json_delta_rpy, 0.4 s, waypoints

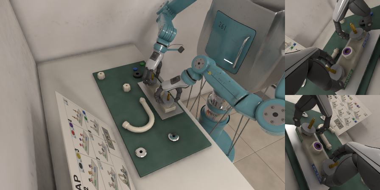R 377 -139 868, 0 0 -100, 91 42 0, 55, tips 15 12 124, 24 81 125, 6 82 126. L 378 11 868, 0 0 -100, -90 43 0, 55, tips 15 -12 125, 23 -82 126, 7 -81 125. Base. Camera 754 497 1480, -33 -64 -70, -90 43 3

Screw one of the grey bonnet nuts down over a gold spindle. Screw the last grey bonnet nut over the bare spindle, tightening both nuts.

{"right": {"position": {"x": 1.0, "y": 0.0, "z": -1.9}, "rotation": {"roll": 0.0, "pitch": 0.0, "yaw": 18.2}, "grip": 0.48, "thumb": {"thumb_x": 0.1, "thumb_y": 5.4, "thumb_z": 0.0}, "index": {"index_x": 0.0, "index_y": -5.0, "index_z": 0.0}, "middle": {"middle_x": 0.0, "middle_y": -6.0, "middle_z": 0.0}}, "left": {"position": {"x": 0.3, "y": -0.3, "z": -2.1}, "rotation": {"roll": 0.0, "pitch": 0.1, "yaw": 15.2}, "grip": 0.44, "thumb": {"thumb_x": 0.1, "thumb_y": -7.0, "thumb_z": 0.0}, "index": {"index_x": 0.0, "index_y": 6.6, "index_z": 0.0}, "middle": {"middle_x": 0.0, "middle_y": 7.3, "middle_z": 0.0}}, "base": {"forward": -0.1, "left": 0.1, "turn_left": 0.0}}
